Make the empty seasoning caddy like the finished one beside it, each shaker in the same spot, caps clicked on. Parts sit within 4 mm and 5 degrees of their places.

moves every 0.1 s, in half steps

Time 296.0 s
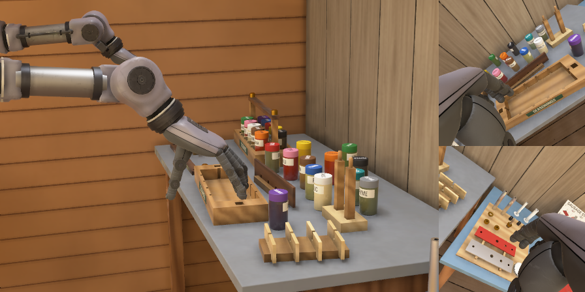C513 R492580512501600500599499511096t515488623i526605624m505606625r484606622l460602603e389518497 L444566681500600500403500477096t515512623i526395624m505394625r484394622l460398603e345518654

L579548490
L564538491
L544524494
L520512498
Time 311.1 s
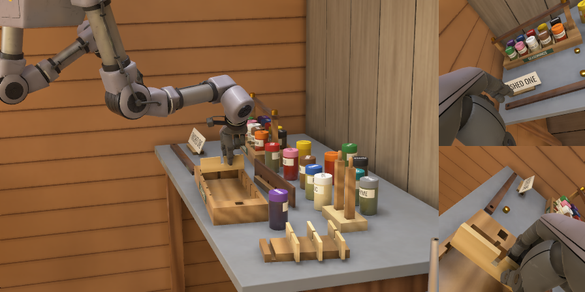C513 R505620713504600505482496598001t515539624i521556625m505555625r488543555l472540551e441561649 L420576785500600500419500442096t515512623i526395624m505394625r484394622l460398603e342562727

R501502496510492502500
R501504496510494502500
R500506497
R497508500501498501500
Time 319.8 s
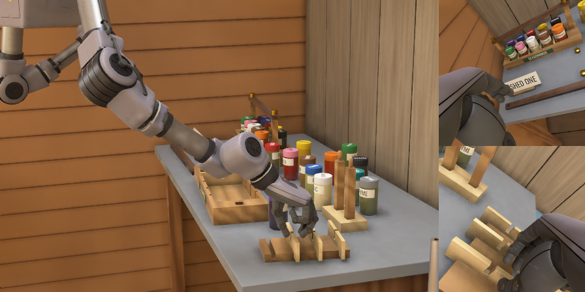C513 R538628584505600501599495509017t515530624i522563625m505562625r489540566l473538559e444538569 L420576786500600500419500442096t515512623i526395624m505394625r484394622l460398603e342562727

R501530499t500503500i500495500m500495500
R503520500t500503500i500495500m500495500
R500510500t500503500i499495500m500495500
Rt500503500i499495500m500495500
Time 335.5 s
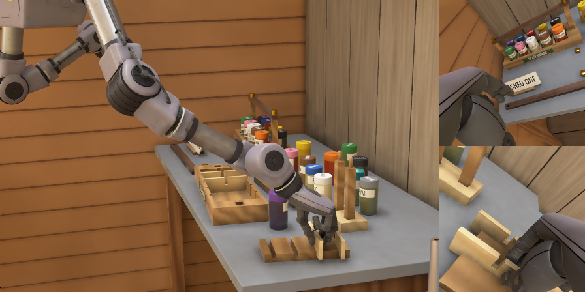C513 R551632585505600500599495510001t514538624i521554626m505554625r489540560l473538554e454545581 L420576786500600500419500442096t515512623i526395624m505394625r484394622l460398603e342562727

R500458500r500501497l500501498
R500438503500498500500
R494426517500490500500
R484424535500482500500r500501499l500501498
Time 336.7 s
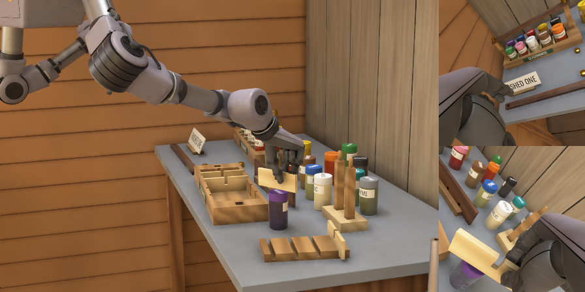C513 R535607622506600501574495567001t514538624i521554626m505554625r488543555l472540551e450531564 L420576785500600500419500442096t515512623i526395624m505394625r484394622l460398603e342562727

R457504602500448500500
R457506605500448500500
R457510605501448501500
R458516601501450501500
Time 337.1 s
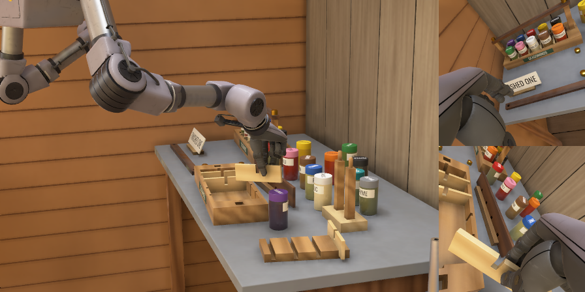C513 R525608643505600503545495589001t514538624i521554626m505554625r488543555l472540551e448543576 L420576785500600500419500442096t515512623i526395624m505394625r484394622l460398603e342562727

R458522604500450500500
R458524601500450500500
R457526602500450500500
R458526598500452500500
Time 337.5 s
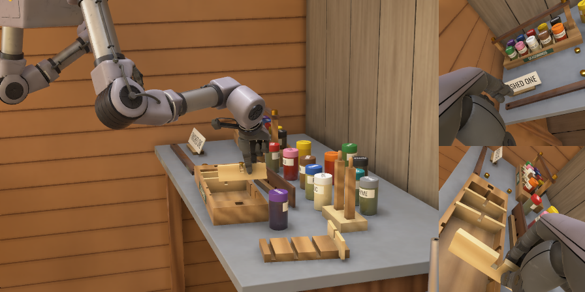C513 R518612661505600504515495599001t514538624i521554626m505554625r488543555l472540551e445557597 L420576786500600500419500442096t515512623i526395624m505394625r484394622l460398603e342563727

R461528590500456500500
R469528574500464500500t507534482
R479524548500476500500
R487520527500486500500
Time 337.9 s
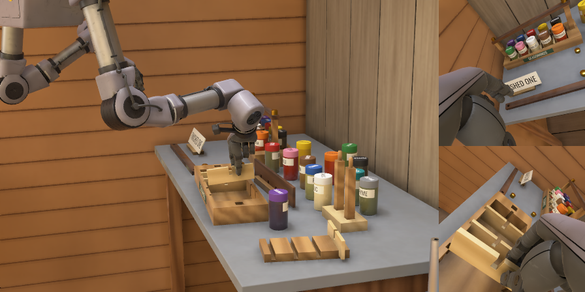C513 R510619680504600505484495599001t515538624i521554626m505554625r488543555l472540551e444562616 L420576786500600500419500442096t515512623i526395624m505394625r484394622l460398603e342562727

R494510511
hold
hold
R501500499
hold
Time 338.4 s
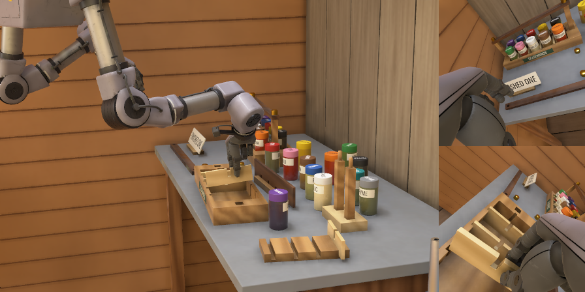C513 R509620681503600505482495598001t515538624i521554626m505554625r488543555l472540551e444562619 L420576785500600500419500442096t515512623i526395624m505394625r484394622l460398603e342562727

R503502497503498506500
R506502497505498509500
R506502497504500507500
R501504499503500506500
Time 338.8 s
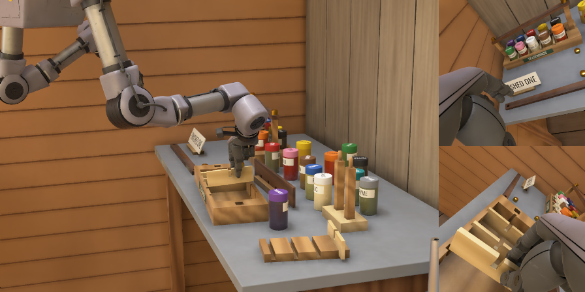C513 R510621681499600508481492598001t515538624i521554626m505554625r488543555l472540551e447562618 L420576785500600500419500442096t515512623i526395624m505394625r484394622l460398603e342562727

R497508500
R500508500
R501506499
R499504499
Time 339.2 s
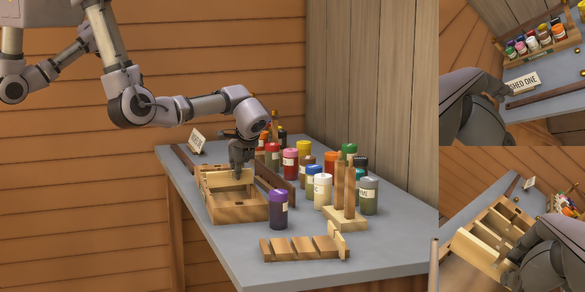C513 R510622681498600508481491598001t515538624i521554626m505554625r488543555l472540551e448561618 L420576785500600500419500442096t515512623i526395624m505394625r484394622l460398603e342562727

R497502500
R497504503
R499504501
R499504499
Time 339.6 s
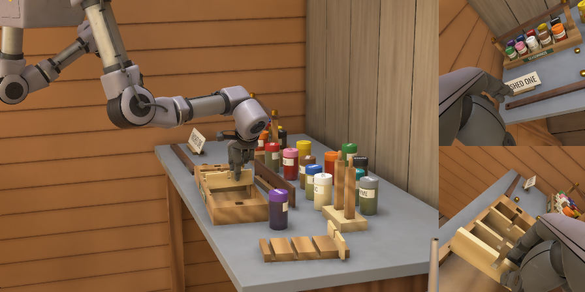C513 R509623681498600508481491598001t515538624i521554626m505554625r488543555l472540551e447562618 L420576786500600500419500442096t515512623i526395624m505394625r484394622l460398603e342562727

Rt506534483i498477489
R500504497
R500504500
R500502503
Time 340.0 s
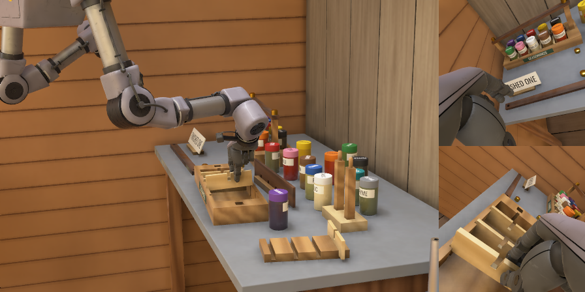C513 R509623681498600508481491598001t515538624i521554626m505554625r488543555l472540551e447562618 L420576786500600500419500442096t515512623i526395624m505394625r484394622l460398603e342562727

R501504501
R503506500500500503500
hold
hold
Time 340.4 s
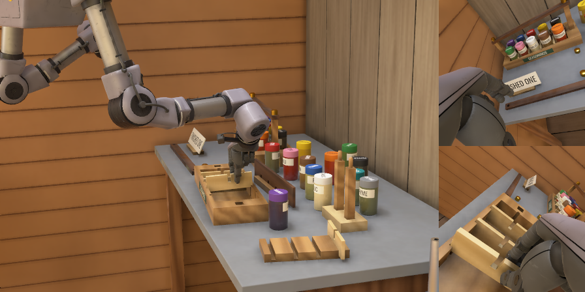C513 R509624681497600508481491598001t515538624i521554626m505554625r488543555l472540551e448561619 L420576785500600500419500442096t515512623i526395624m505394625r484394622l460398603e342562727

hold
R501502499
R501506499499500501500
R503510500
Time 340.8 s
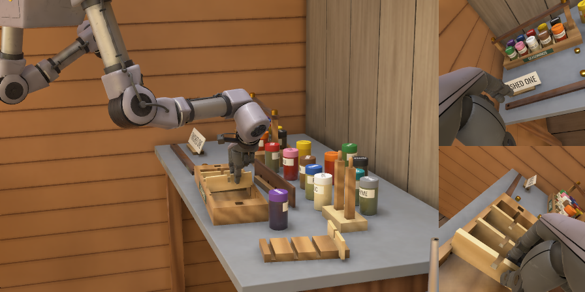C513 R509625681496600508481491598001t515538624i521554626m505554625r488543555l472540551e448561619 L420576785500600500419500442096t515512623i526395624m505394625r484394622l460398603e342562727

R503512500
R501514499
R501514499
R503512500
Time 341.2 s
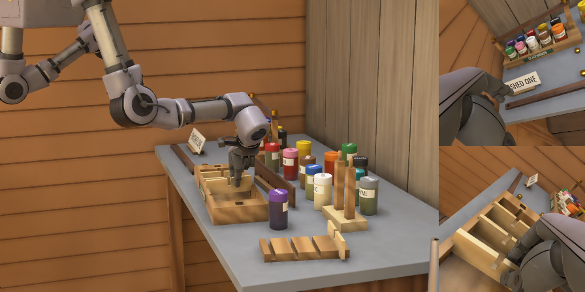C513 R509628681496600508481492598001t515538624i521554626m505554625r488543555l472540551e449561620 L420576786500600500419500442096t515512623i526395624m505394625r484394622l460398603e342562727

R503512500499500501500
R503512500500500503500
R503512500500500503500
R503512500
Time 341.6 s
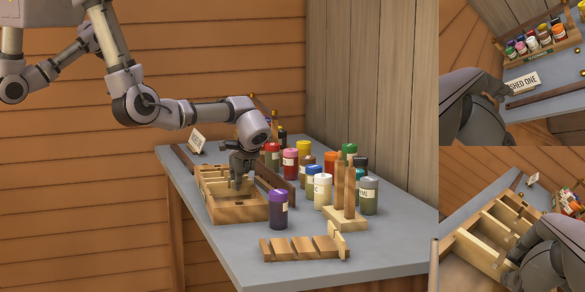C513 R509630681494600508481491598001t515538624i521554626m505554625r488543555l472540551e450561622 L420576785500600500419500442096t515512623i526395624m505394625r484394622l460398603e342562727

R501510499500500503500
R501510499
hold
hold
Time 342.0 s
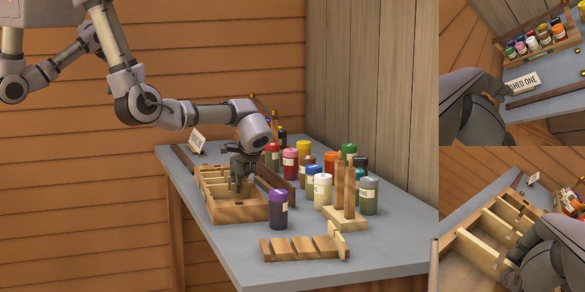C513 R509632681493599508481491598001t515538624i521554626m505554625r488543555l472540551e451561622 L420576785500600500419500442096t515512623i526395624m505394625r484394622l460398603e342562727

R500500500
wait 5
Rt504523491i499484494m500489495
Rt501506499i500496499m500497499
Rt500499500i500501500m500501500
hold
Rt500500499i500501499m500501499
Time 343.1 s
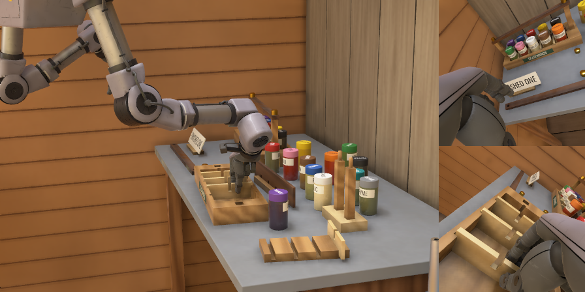C513 R509632681493599508482491598006t515535624i521556627m505556625r488543555l472540551e451561622 L420576785500600500419500442096t515512623i526395624m505394625r484394622l460398603e342562727

Rt500500499
Rt500497500i500503500m500503500
Rt500493500i501510499m500508500r500499504l500499503
Rt500492500i501510499m500510500r500499505l500499504
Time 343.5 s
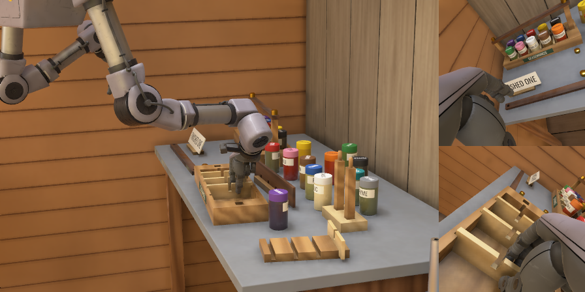C513 R509632681493599508482491598017t515530624i522563625m505562625r488542558l472540553e451561622 L420576785500600500419500442096t515512623i526395624m505394625r484394622l460398603e342562727

Rt500495500i501507499m500506500r500499505l500499504
Rt500499500i500502500r500499505l500499504
Rr500499505l500499504
R501490499i500499500r500499504l500499503
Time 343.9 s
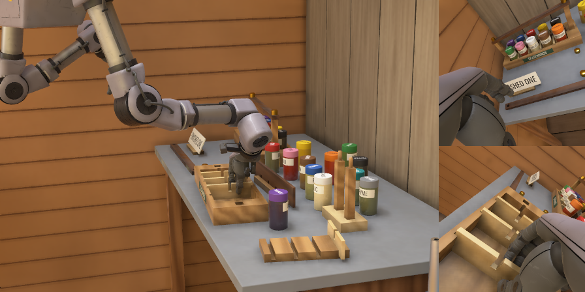C513 R509631681493599508482491598023t515528624i522567625m505566625r489540564l473538558e451561622 L420576785500600500419500442096t515512623i526395624m505394625r484394622l460398603e342562727

R501456499
R503426494500504500500
R510422479499510499500
R521438461500520500500
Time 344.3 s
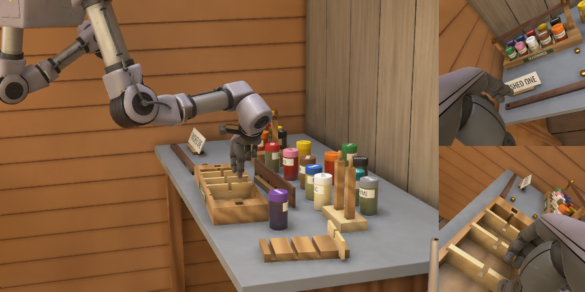C513 R511618678495600507486492599023t515528624i522566625m505566625r489540566l473538559e449561616 L420576786500600500419500442096t515512623i526395624m505394625r484394622l460398603e342562727

R535460436499532501500
R545480417499542501500
R551490406499546499500
R553494405499546499500
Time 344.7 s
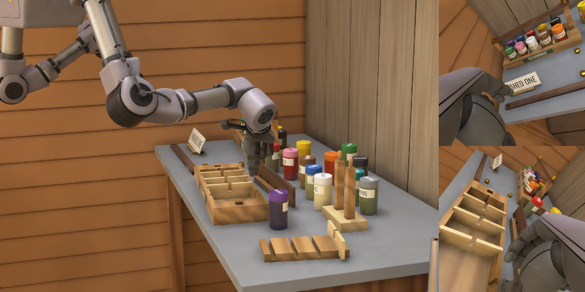C513 R521613661497600507517493598023t515528624i522566625m505566625r489540566l473538559e451555597 L420576785500600500419500442096t515512623i526395624m505394625r484394622l460398603e342562727

R554494406499546499500
R554494406499548499500
R554494403499550499500
R553496405499548499500
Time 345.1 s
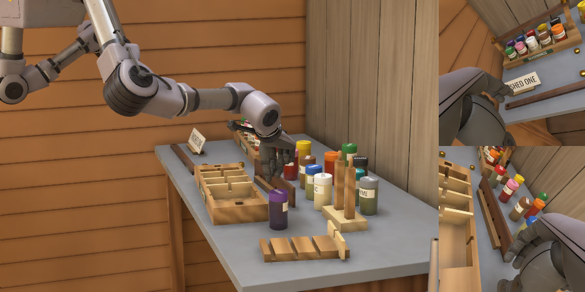C513 R531612643499600507545494589023t515528624i522566625m505566625r489540566l473538559e453545581 L420576785500600500419500442096t515512623i526395624m505394625r484394622l460398603e342562727

R553500405497548500500
R551504406496546499500
R551512409497546497500
R551520406497548497500
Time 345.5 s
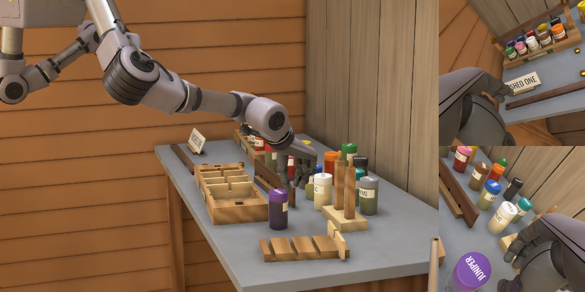C513 R544613621502600506576495565023t515528624i522566625m505566625r489540566l473538559e455538573 L420576785500600500419500442096t515512623i526395624m505394625r484394622l460398603e342562727

R553524408496546499500
R553526408496546499500
R551526409497546500500
R551528409497546500500
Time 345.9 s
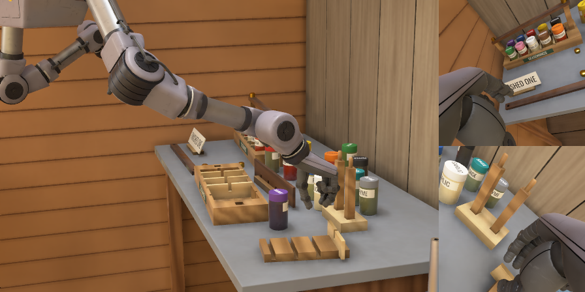C513 R555618601503600503593496537023t515528624i522566625m505566625r489540566l473538559e457538575 L420576785500600500419500442096t515512623i526395624m505394625r484394622l460398603e342562727

R550526413496544499500
R544524422496542499500
R529520444496530499500
R519514465496520499500
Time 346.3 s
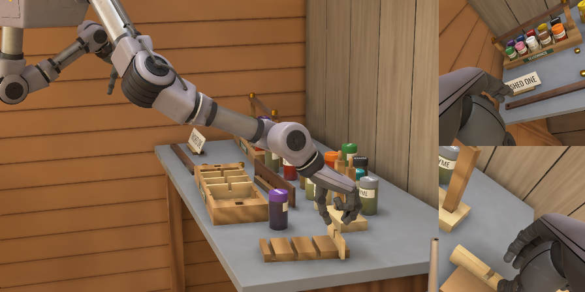C513 R563622587504600501599496512023t515528624i522566625m505566625r489540566l473538559e462541581 L420576785500600500419500442096t515512623i526395624m505394625r484394622l460398603e342562727

R509508486
hold
R500502500500500500500
hold
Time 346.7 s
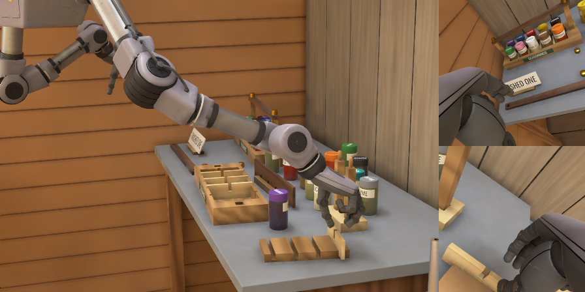C513 R564623586504600500599496510023t515528624i522566625m505566625r489540566l473538559e463541583 L420576785500600500419500442096t515512623i526395624m505394625r484394622l460398603e342562727

hold
R500516500t500502500i500499500m500498500
R497534500t500504500i500496500m500496500
R499542501m500496500
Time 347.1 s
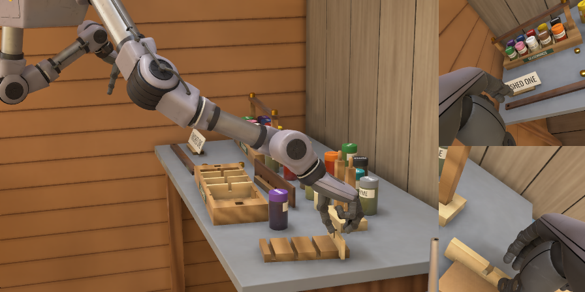C513 R563627585504600500599496510018t515531624i522564625m505563625r489540566l473538559e464543586 L420576785500600500419500442096t515512623i526395624m505394625r484394622l460398603e342562727

R500540500t500504500i500496500m500496500
R501530501500502500500t500503500i500496500m500496500
R501520501t500503500i500496500m500496500
R500510500t500503500i500496500m500496500
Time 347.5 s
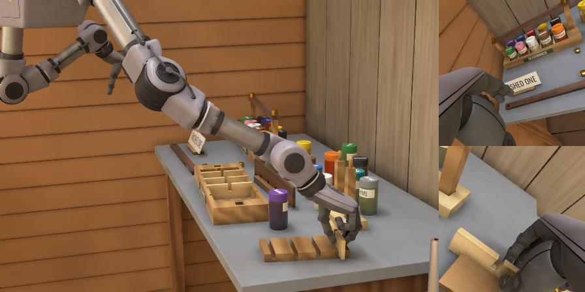C513 R564633586504600501600496509009t515534624i521559625m505558625r489540566l473538559e468545592 L420576785500600500419500442096t515512623i526395624m505394625r484394622l460398603e342562727

Rt500504500i500496500m500496500
Rt500504500i500495500m500496500
R500500500t500499500i500495500m500501500
Rt501507498i500497499m500497499
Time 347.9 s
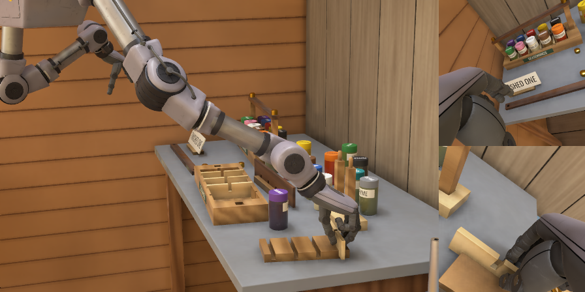C513 R564633586504600500600496509006t515535625i521555626m505556625r489540566l473538559e468545592 L420576785500600500419500442096t515512623i526395624m505394625r484394622l460398603e342562727

Rt502522492i499492496m500491495r500500498l500500498
Rt504533484i499486493m500485492r500500497
Rt505534482i499483492m500484491r500500497l500500497
Ri499482492m500483491r500500497
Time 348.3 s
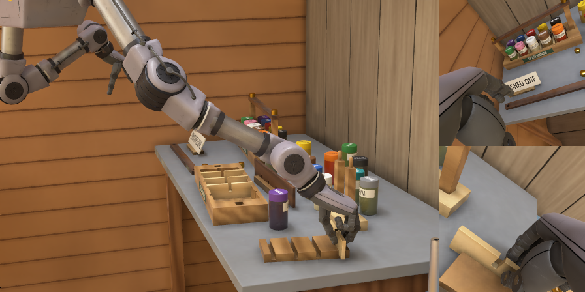C513 R563633586504600500600496509002t515539624i521555625m505555625r489540562l473538556e468545592 L420576785500600500419500442096t515512623i526395624m505394625r484394622l460398603e342562727

Rr500500497l500500498
Rr500500497l500500498
R501498499t505532483r500501497l500500498
hold
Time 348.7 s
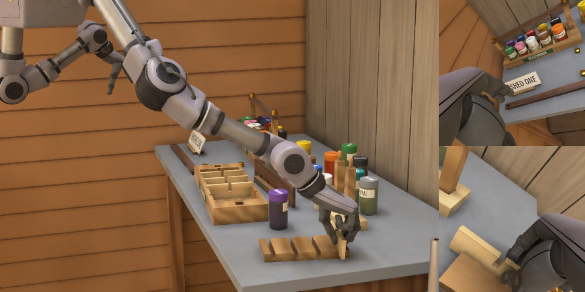C513 R563633585504600500600496509002t515539623i521556625m505555625r488541558l473538554e468545592 L420576785500600500419500442096t515512623i526395624m505394625r484394622l460398603e342562727

Rm500482490r500501498l500501498
R503500500
hold
R501494501r500501499l500501499
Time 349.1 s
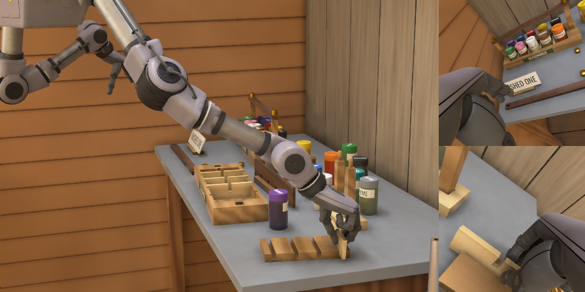C513 R564633585504600500599496509002t515539623i521556625m505555625r488541557l473539552e468545593 L420576785500600500419500442096t515512623i526395624m505394625r484394622l460398603e342562727

R500484500
R499468499
R499450501500498500500
R493436513500492500500
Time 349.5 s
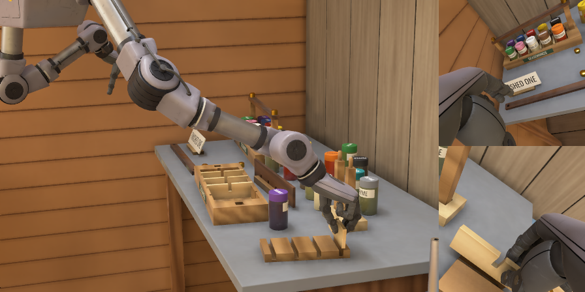C513 R564625586505600500599496510001t515539623i521556625m505555625r488542556l472540551e465543586 L420576785500600500419500442096t515512623i526395624m505394625r484394622l460398603e342562727

R481428529500482500500
R465432550500470500500
R453442570501458499500
R446454582501450499500
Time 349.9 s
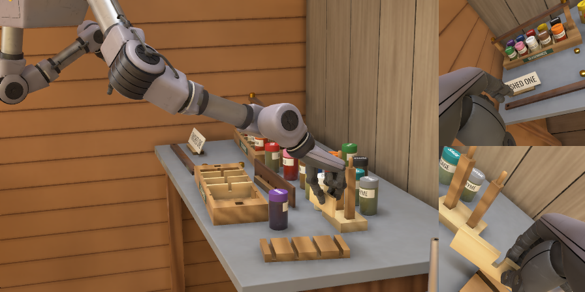C513 R556611598506600500594494534001t515539623i521556625m505555625r488542556l472540551e458535571 L420576785500600500419500442096t515512623i526395624m505394625r484394622l460398603e342562727

R443464585500448500500
R440472588500448500500
R440484591501446501500
R440494594501444501500
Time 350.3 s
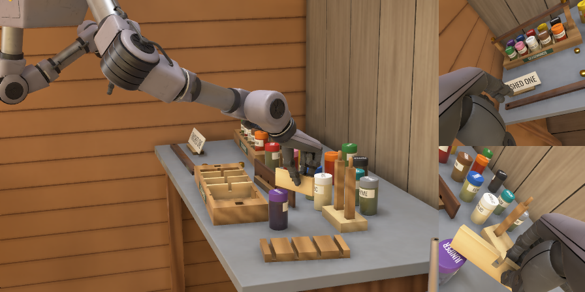C513 R544606616506600502575495566001t515539623i521556625m505555625r488542556l472540551e456529565 L420576785500600500419500442096t515512623i526395624m505394625r484394622l460398603e342562727

R440498594500442500500
R440502594500442500500t505532484i498481491r500501499l500501499
R442506592500444500500
R442512595500444500500
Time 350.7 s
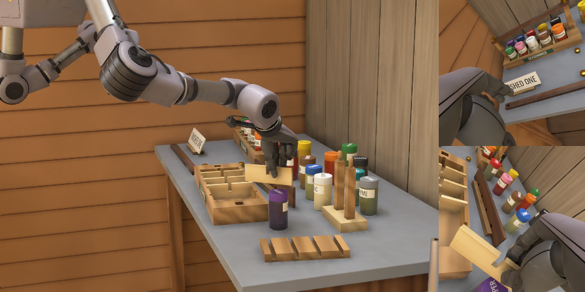C513 R533607633506600503547495588001t515539624i521556625m505555625r488543556l472540551e454535570 L420576785500600500419500442096t515512623i526395624m505394625r484394622l460398603e342562727

R442520592500444500500
R442526592500444500500
R443532591500446500500
R446536588500448500500
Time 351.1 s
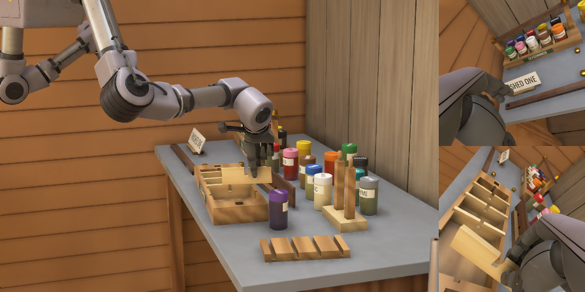C513 R519613654505600504504496600001t515539624i521556625m505555625r488543555l472540551e450549585 L420576785500600500419500442096t515512623i526395624m505394625r484394622l460398603e342563727

R453538575500456500500
R465534559500466500500
R478526535500480500500
R490516515500490500500
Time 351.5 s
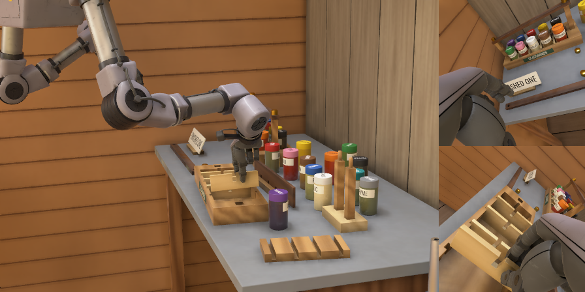C513 R512620665504600505483496598001t515539624i521556625m505555625r488543555l472540551e448558601 L420576786500600500419500442096t515512623i526395624m505394625r484394622l460398603e342562727

hold
hold
hold
R500500500503498503500
R500502500506496503500
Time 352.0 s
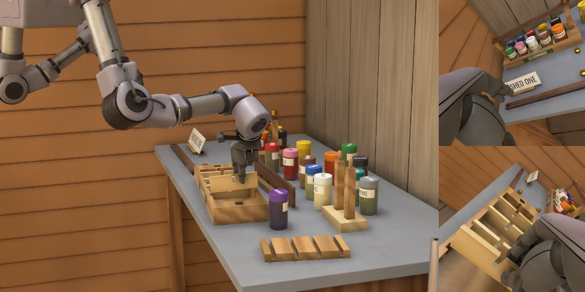C513 R512620665504600506481495598001t515539624i521556625m505555625r488543555l472540551e448558602 L420576785500600500419500442096t515512623i526395624m505394625r484394622l460398603e342562727

R501502499508496503500
R500504497506496503500
R500506497
R499508501
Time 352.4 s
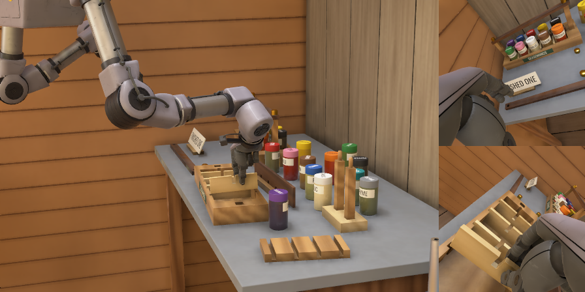C513 R512621665502600509479491597001t515539624i521556625m505555625r488543555l472540551e450557602 L420576785500600500419500442096t515512623i526395624m505394625r484394622l460398603e342562727

R497508500
hold
R499504499
R499504501
